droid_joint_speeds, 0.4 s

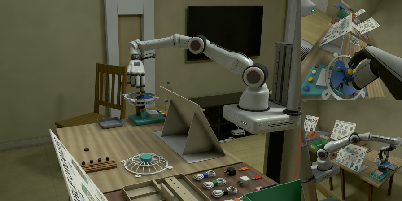R joints 46 58 41 -11 126 -165, 588 -385 191, 1 4 -100, 27 96 4, 48, tips 21 32 177, 34 101 178, 9 101 178, -14 57 93, -31 56 84. Torso joints 583. Base. Camera 1097 1403 631, -29 -92 -26, -95 31 -1

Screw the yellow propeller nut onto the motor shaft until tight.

[0.00, 0.00, 0.00, 0.00, 0.00, 0.00, 0.83, 0.000, 0.031, 0.000, -0.001, -0.034, 0.000, 0.000, -0.034, 0.000, 0.000, 0.000, 0.000, 0.000, 0.000, 0.000, 0.000, 0.000, 0.000, 0.000]
